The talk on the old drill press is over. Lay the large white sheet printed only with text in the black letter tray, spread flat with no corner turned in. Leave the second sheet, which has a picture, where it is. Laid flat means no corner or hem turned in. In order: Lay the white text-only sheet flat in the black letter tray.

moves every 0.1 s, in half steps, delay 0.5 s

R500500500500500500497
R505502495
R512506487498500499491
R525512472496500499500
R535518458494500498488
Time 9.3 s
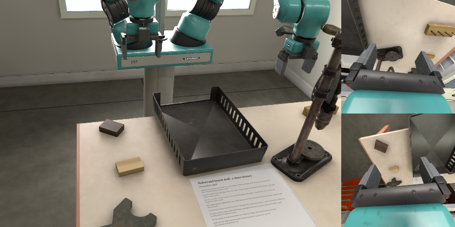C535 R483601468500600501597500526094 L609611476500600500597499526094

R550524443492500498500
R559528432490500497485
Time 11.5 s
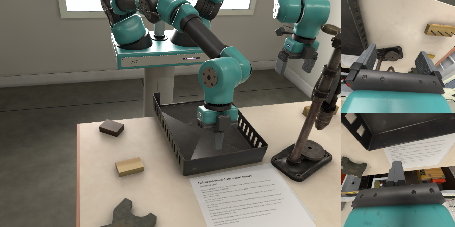C535 R539635403507596474596500527000 L609611476501600500597499526094

R500502500
R500510500
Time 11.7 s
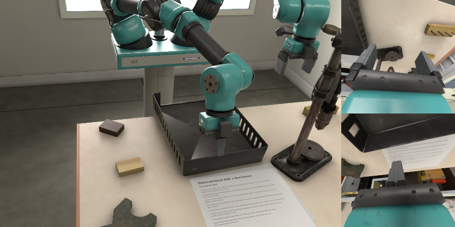C535 R540640400507596474596500526000 L609611476500600500597499526094

R500522500
R500536500
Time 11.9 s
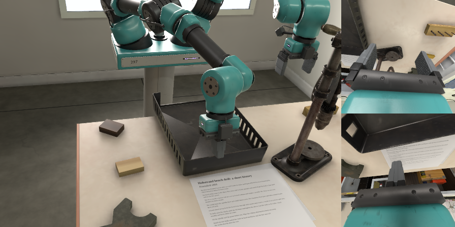C535 R541640400507596474596500527000 L609611476500600500597499526094

R500546500
R498544508498500499500
R494532519
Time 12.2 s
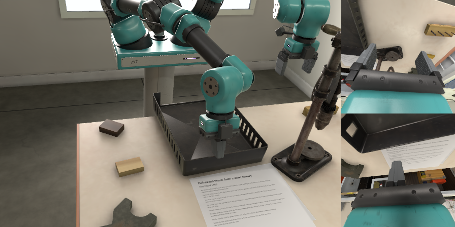C535 R541640400507596474596500527000 L609611476500600500597499526094

R492514527
R494506529
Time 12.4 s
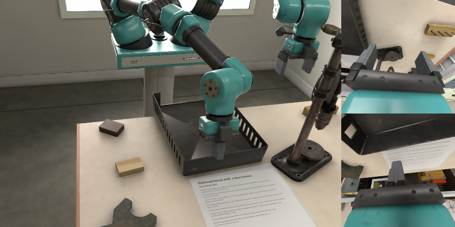C535 R541643400507596474596500527000 L609611476500600500597499526094

R493504531
R493502531
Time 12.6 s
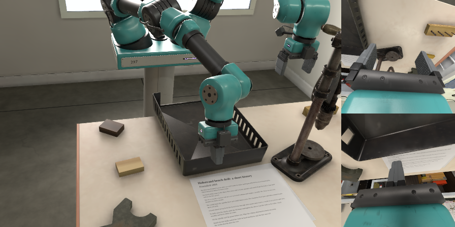C535 R541648400507596474596500527000 L609611476500600500597499526094

R494502527
R494502521
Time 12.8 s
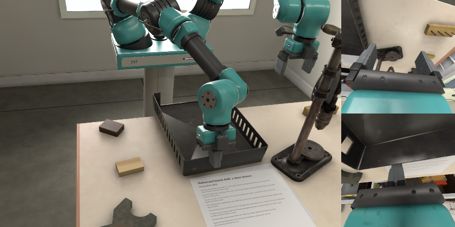C535 R540651402507596473596500526000 L609611476500600500597499526094

R493502509500504500500
R491502493500508500500
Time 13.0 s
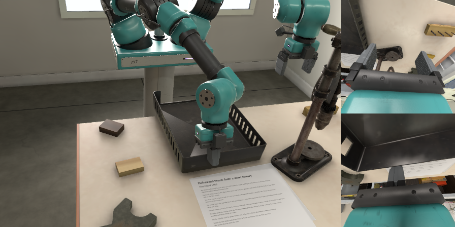C535 R539652405507596473596500526000 L609611476500600500597499526094

R487502480500514500500
R484504470500520500500
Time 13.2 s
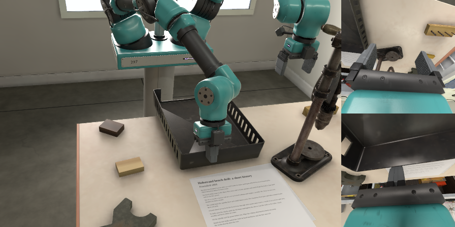C535 R538652407507596473596500526000 L609611476500600500597499526094

R481504465500524500500
R478504462500524500500
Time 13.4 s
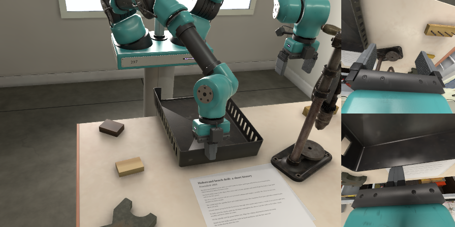C535 R538652410507596473596500526000 L609611476500600500597499526094

R476504460500526500500
R478508462500526500500
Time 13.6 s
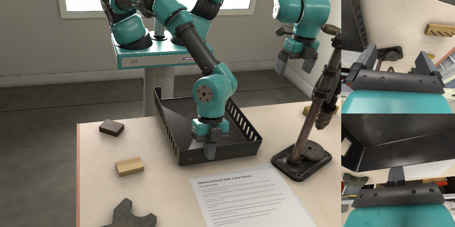C535 R537652411507596473597500524000 L609611476500600500597499526094

R481520465500522500500
R484530470500516500500
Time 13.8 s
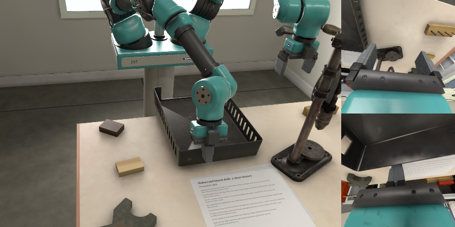C535 R535652407504596472599500516000 L609611476500600500597499526094

R490532483
R496524491
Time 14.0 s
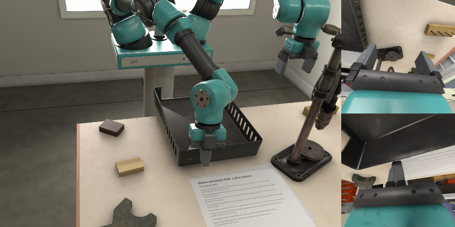C535 R533653403502596472600500507000 L609611476500600500597499526094

R499514496
hold
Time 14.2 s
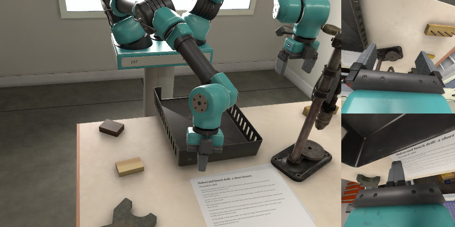C535 R531653400500596472600500500000 L609611476500600500597499526094

R501500498
hold
